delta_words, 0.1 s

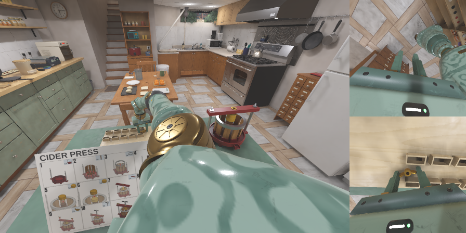R -220 577 659, -2 100 -1, -90 -2 -44, 44. L -347 251 -327, 1 100 0, 71 0 70, 26. Base. Head -86 35. Camera 601, 0 57 82, 100 0 0

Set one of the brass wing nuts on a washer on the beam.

R up 5 tipaway 0 close 10 L right 0 B500500500
